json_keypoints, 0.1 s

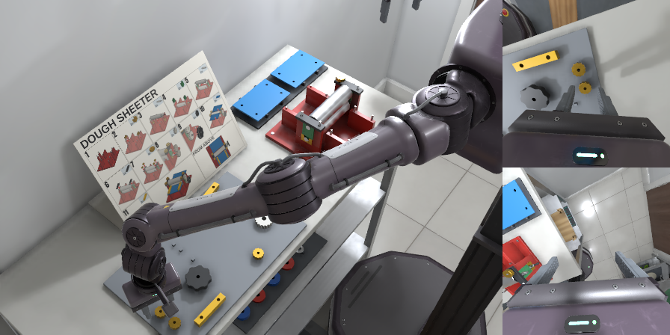R 446 -374 218, 0 0 -100, -33 -94 1, 110. L 392 679 51, 0 -1 -100, 36 93 -1, 42. Base. Camera -117 969 1206, 41 -48 -77, -77 -64 0
{"right": {"points": [446.2, -373.9, 337.6, 467.1, -313.1, 217.2, 424.3, -435.8, 218.0]}, "left": {"points": [391.9, 680.0, 171.0, 403.0, 708.3, 50.8, 380.6, 650.1, 51.2]}, "base": [0.0, 0.0, 0.000]}

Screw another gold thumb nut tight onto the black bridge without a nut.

{"right": {"points": [446.0, -374.0, 337.6, 466.8, -313.1, 217.3, 424.1, -435.9, 218.0]}, "left": {"points": [391.5, 678.5, 170.6, 402.6, 706.8, 50.4, 380.2, 648.6, 50.8]}, "base": [0.2, 0.2, 0.000]}
